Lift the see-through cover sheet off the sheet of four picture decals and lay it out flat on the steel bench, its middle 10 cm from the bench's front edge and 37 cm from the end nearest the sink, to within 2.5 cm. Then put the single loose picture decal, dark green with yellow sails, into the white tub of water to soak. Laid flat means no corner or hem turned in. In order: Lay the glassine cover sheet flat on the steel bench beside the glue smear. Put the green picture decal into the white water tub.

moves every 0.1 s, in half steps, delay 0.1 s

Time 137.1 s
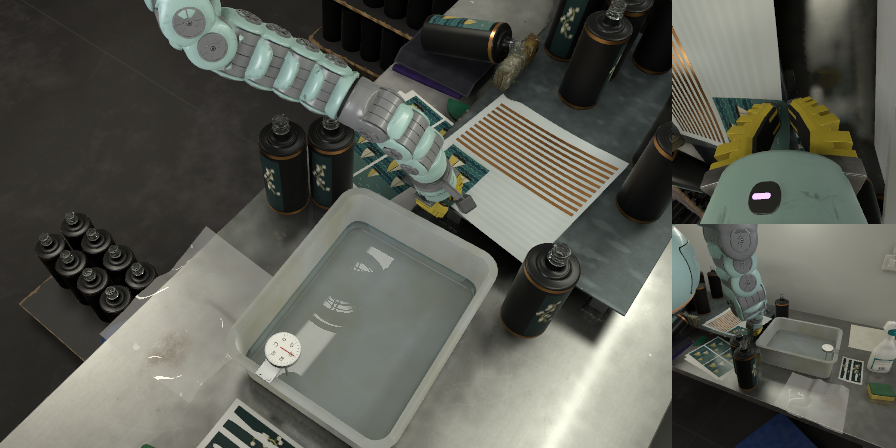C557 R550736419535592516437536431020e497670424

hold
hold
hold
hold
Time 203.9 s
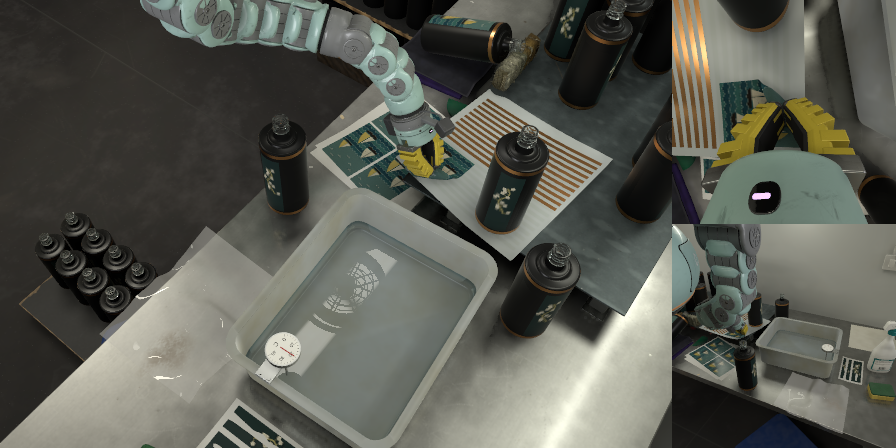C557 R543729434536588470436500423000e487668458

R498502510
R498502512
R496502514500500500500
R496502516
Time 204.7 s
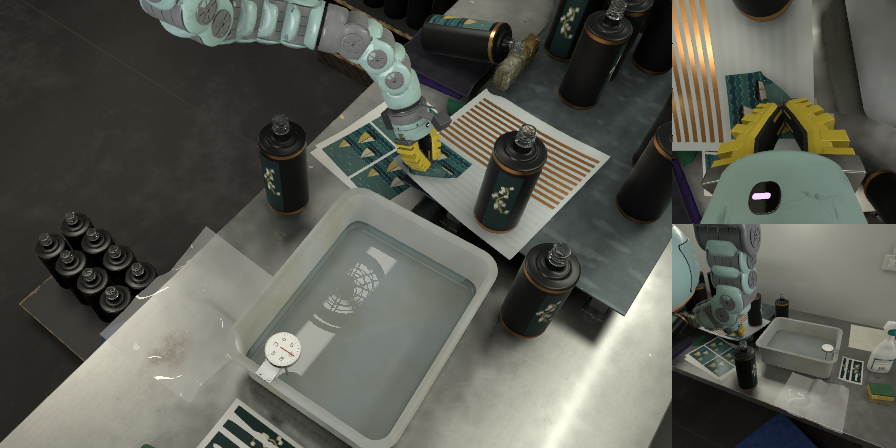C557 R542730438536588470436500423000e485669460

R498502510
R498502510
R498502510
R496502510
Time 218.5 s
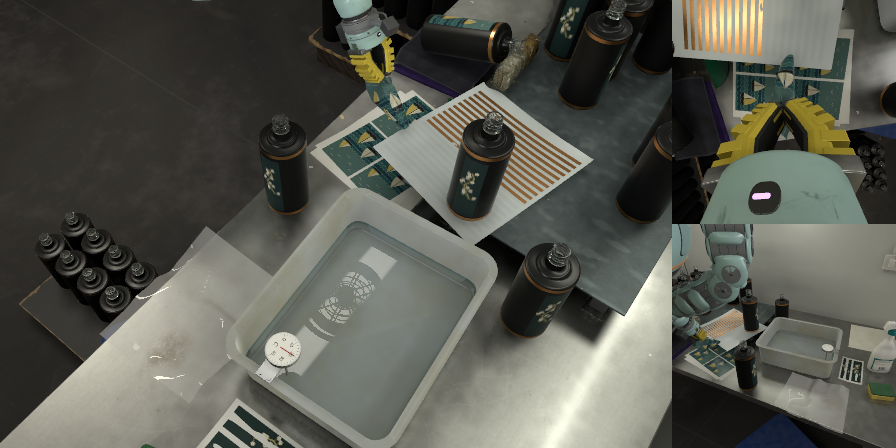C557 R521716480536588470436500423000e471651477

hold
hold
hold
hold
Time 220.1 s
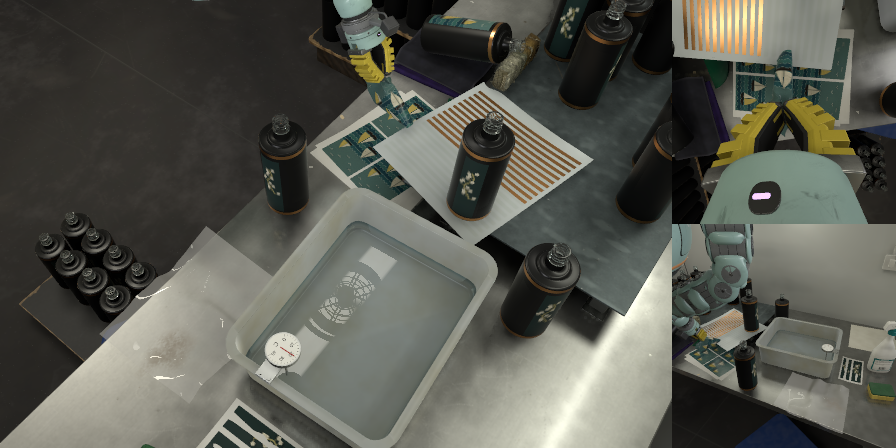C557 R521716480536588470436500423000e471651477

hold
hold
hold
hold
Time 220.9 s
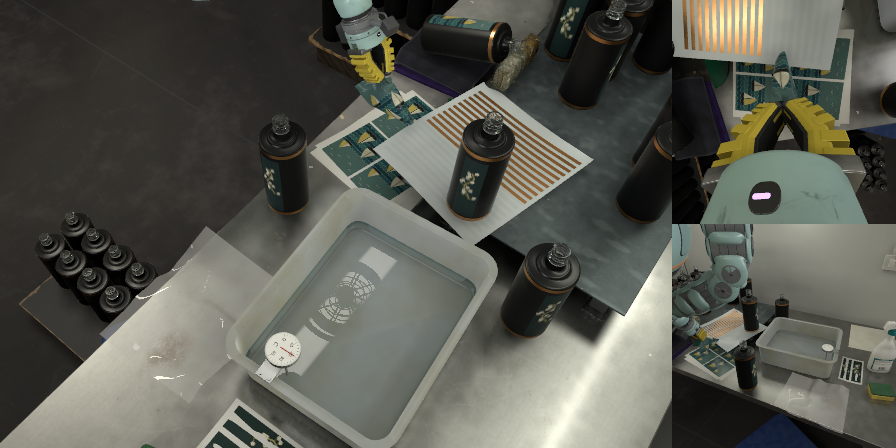C557 R521716480536588470436500423000e471651477

hold
hold
hold
hold
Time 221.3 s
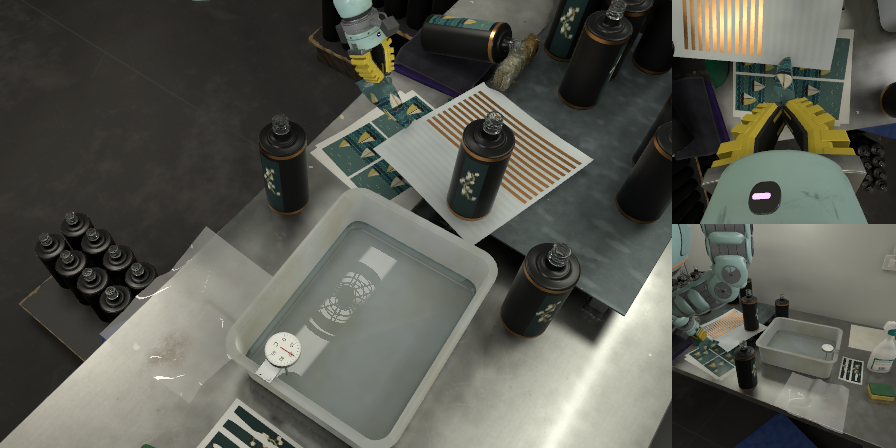C557 R521716480536588470436500423000e471651477

hold
hold
hold
hold
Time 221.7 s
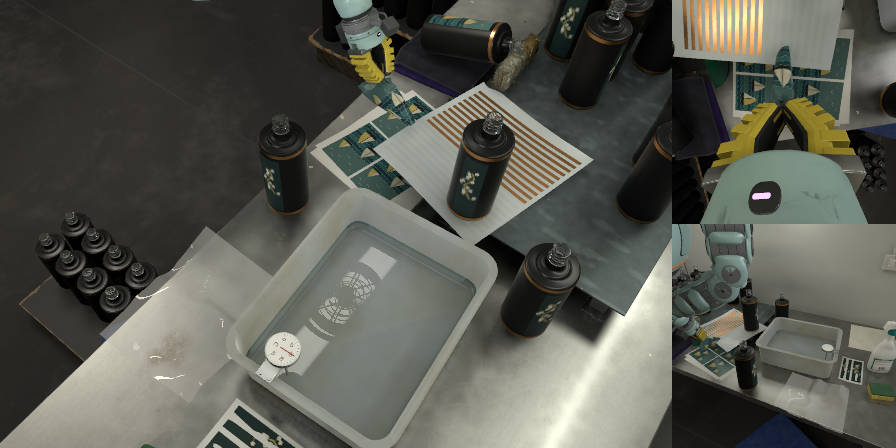C557 R521716480536588470436500423000e471651477

hold
hold
hold
hold
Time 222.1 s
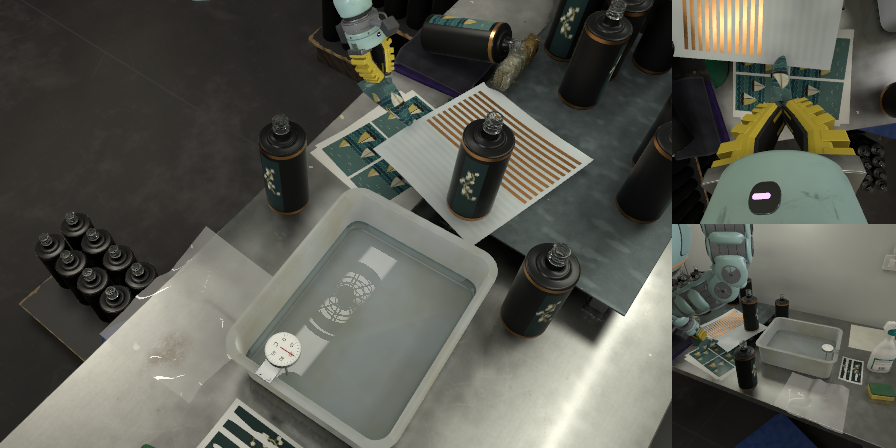C557 R521716480536588470436500423000e471651477

hold
hold
hold
hold
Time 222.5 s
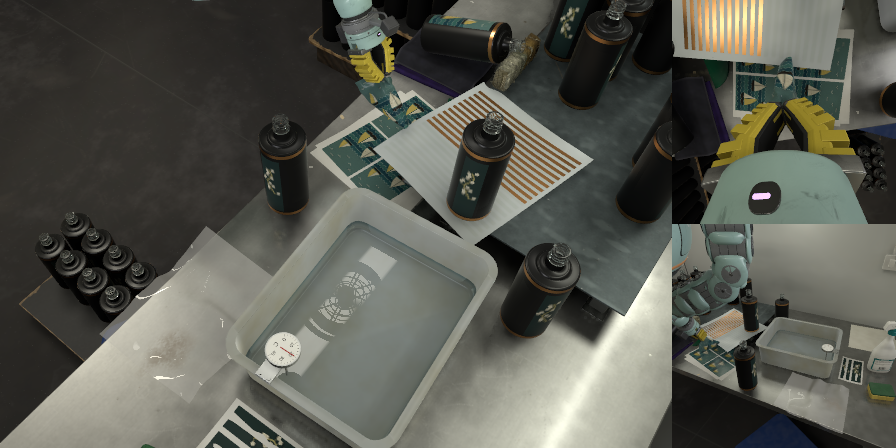C557 R521716480536588470436500423000e471651477

hold
hold
hold
hold
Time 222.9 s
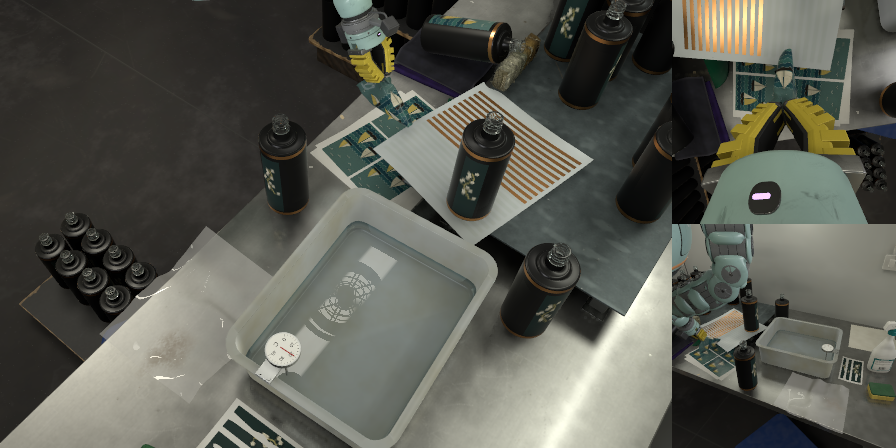C557 R521716480536588470436500423000e471651477

hold
hold
hold
hold
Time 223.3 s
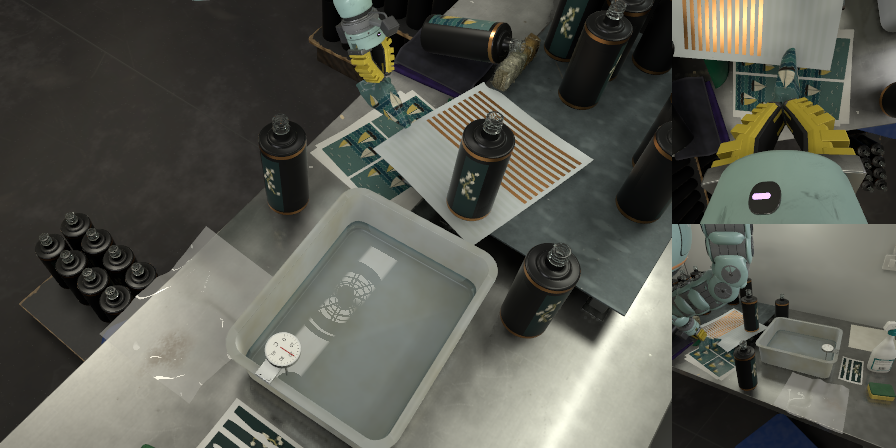C557 R521716480536588470436500423000e471651477

hold
hold
hold
hold
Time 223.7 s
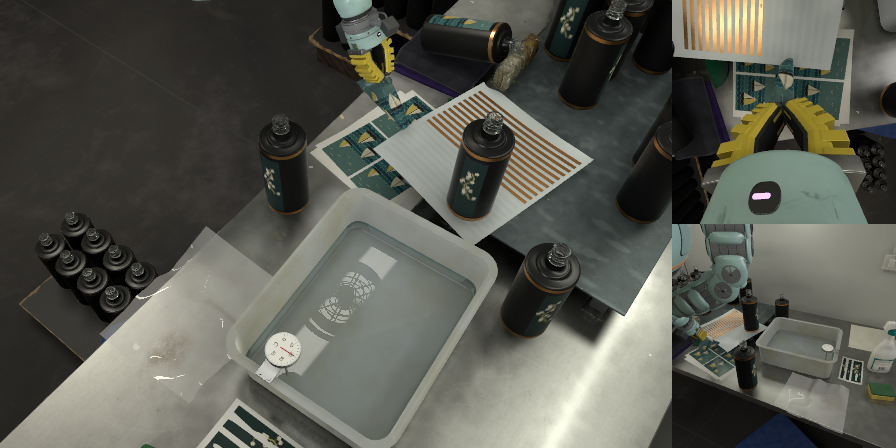C557 R521716480536588470436500423000e471651477

hold
hold
hold
hold
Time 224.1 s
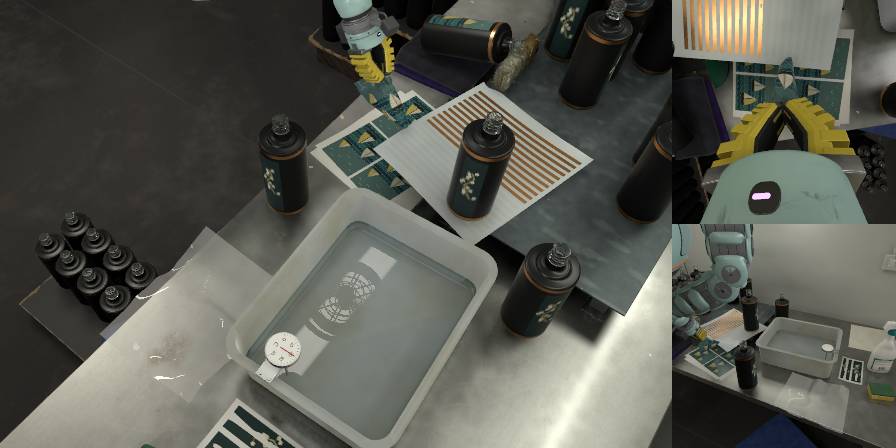C557 R521716480536588470436500423000e471651477

hold
hold
hold
hold
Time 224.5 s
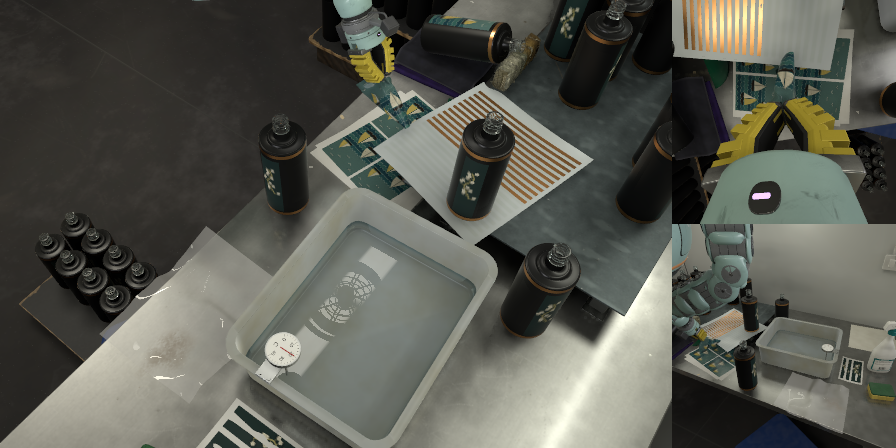C557 R521716480536588470436500423000e471651477

hold
hold
hold
hold
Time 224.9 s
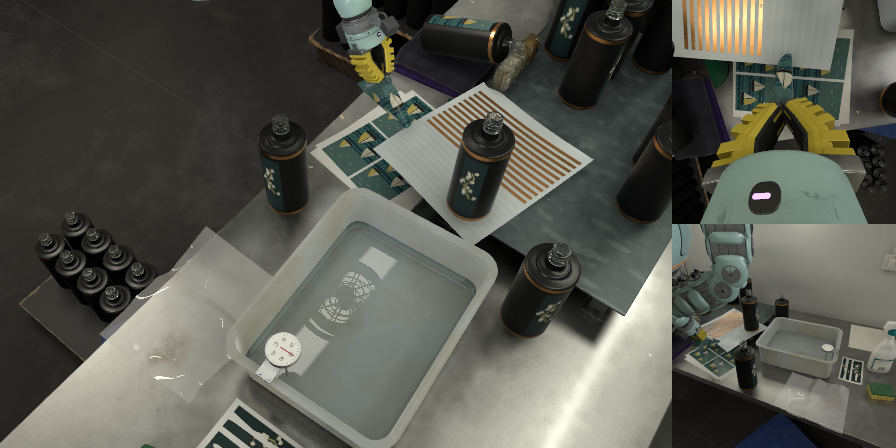C557 R521716480536588470436500423000e471651477

hold
hold
hold
hold
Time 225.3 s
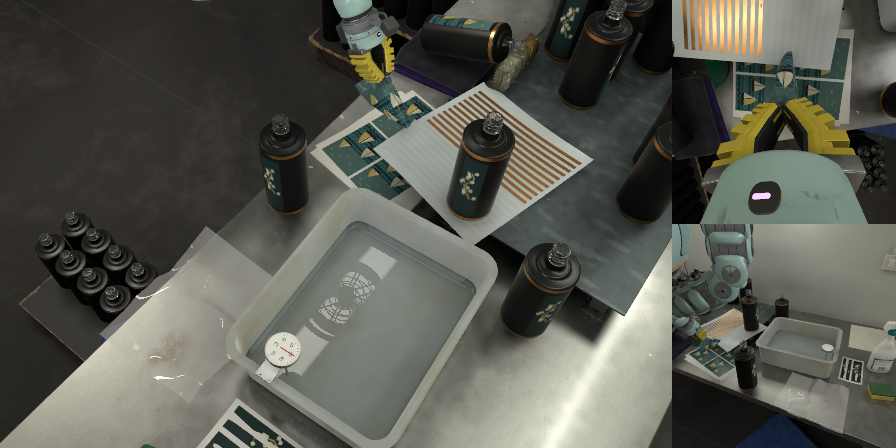C557 R521716480536588470436500423000e471651477

hold
hold
hold
hold
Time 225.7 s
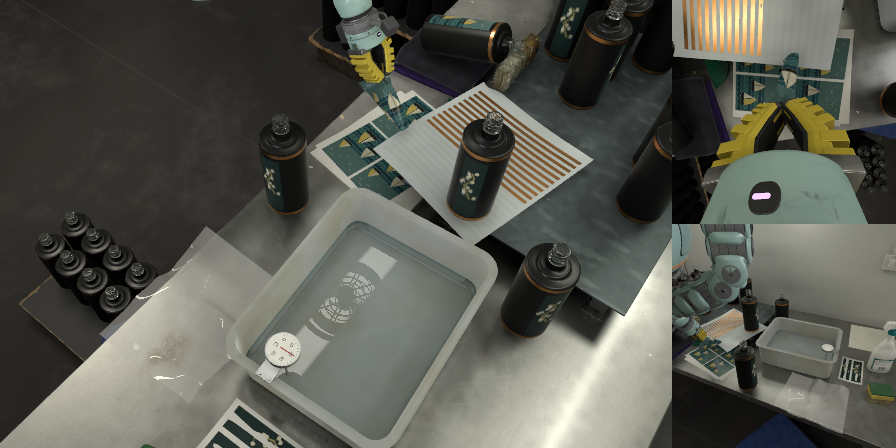C557 R521716480536588470436500423000e471651477

hold
hold
hold
hold
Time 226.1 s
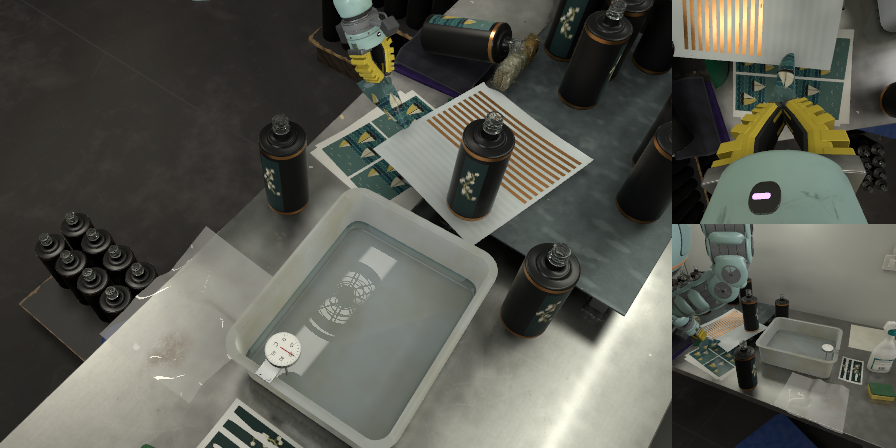C557 R521716480536588470436500423000e471651477

hold
hold
hold
hold
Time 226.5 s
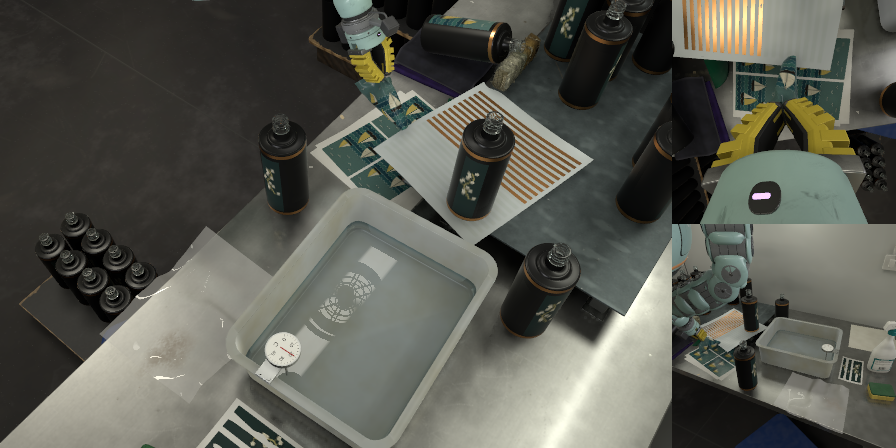C557 R521716480536588470436500423000e471651477

hold
hold
hold
hold
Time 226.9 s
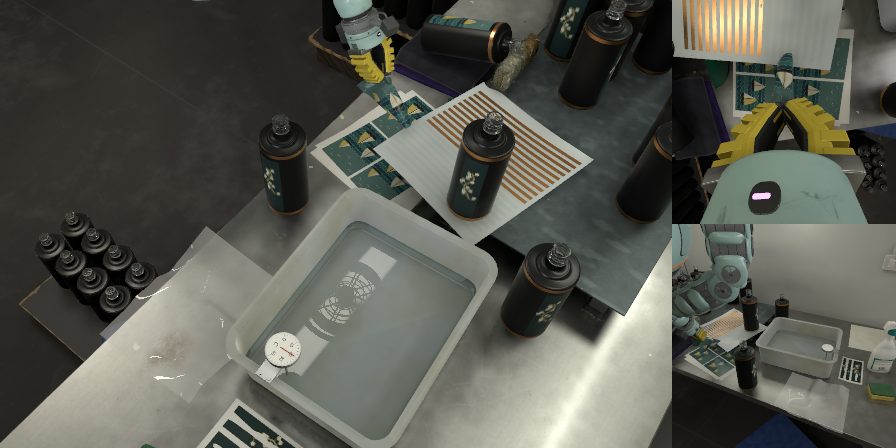C557 R521716480536588470436500423000e471651477

hold
hold
hold
hold
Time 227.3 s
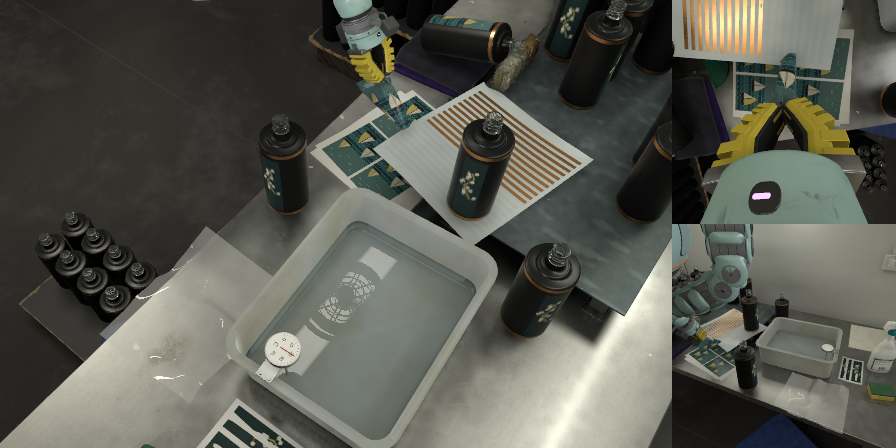C557 R521716480536588470436500423000e471651477

hold
hold
hold
hold
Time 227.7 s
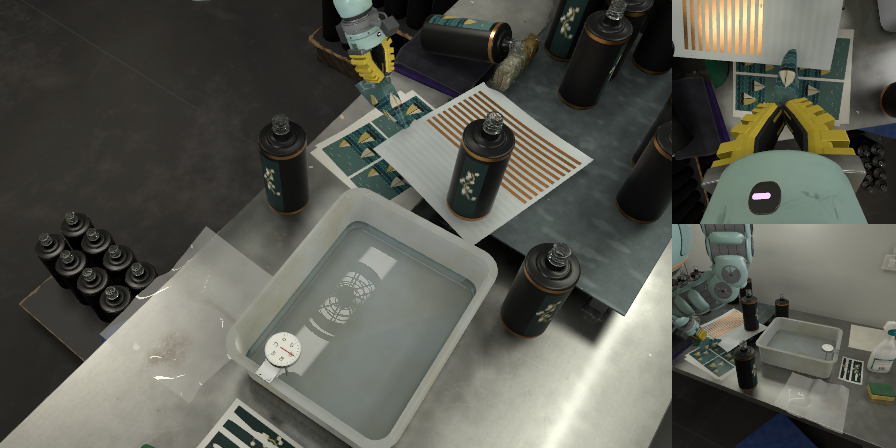C557 R521716480536588470436500423000e471651477

hold
hold
hold
hold
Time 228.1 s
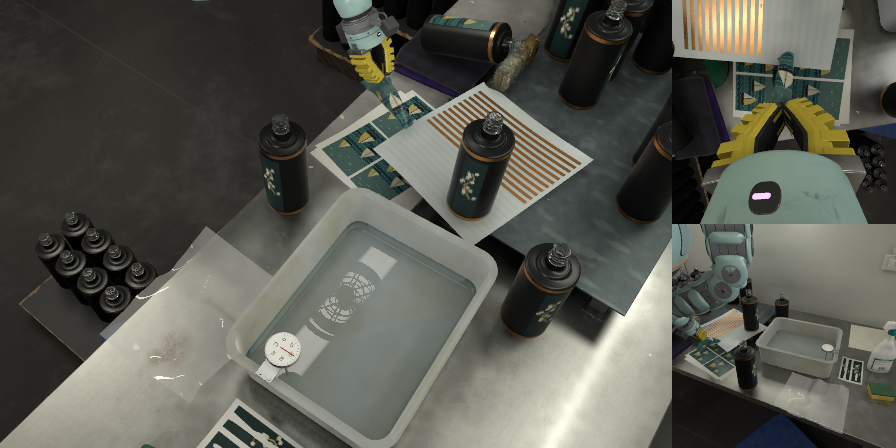C557 R521716480536588470436500423000e471651477

hold
hold
hold
hold
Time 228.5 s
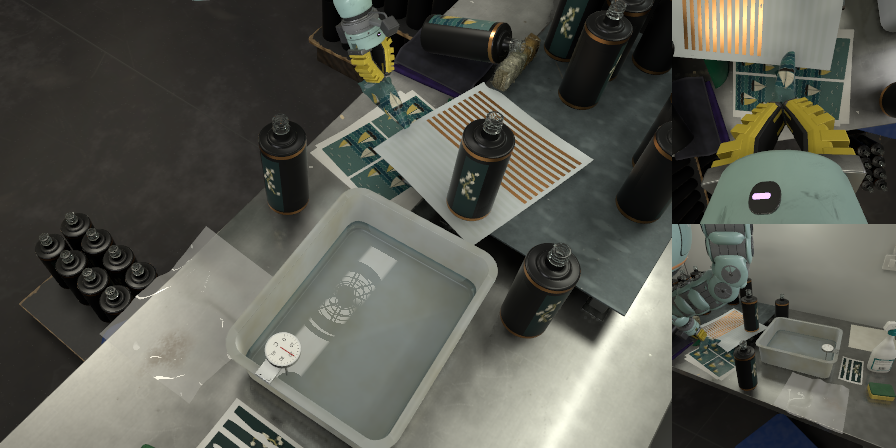C557 R521716480536588470436500423000e471651477

hold
R504482488
R508460476e482486506
R512440460e482474506
